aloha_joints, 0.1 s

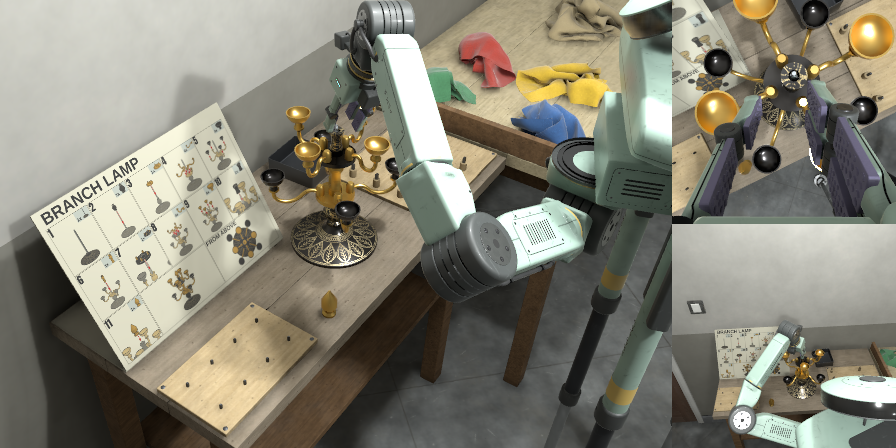R joints -65 107 51 114 63 90 -13, 640 -53 299, 31 -33 -89, -74 -67 -1, 37. Torso joints 610. Base. Camera 405 1016 981, 17 -75 -64, -97 -24 2
[-1.133, 1.861, 0.889, 1.983, 1.097, 1.570, -0.227, 0.31, 0.610, 0.000, 0.000, 0.000]

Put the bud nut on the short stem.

[-1.262, 1.911, 0.851, 1.992, 1.047, 1.652, -0.352, 0.33, 0.610, 0.000, 0.000, 0.000]
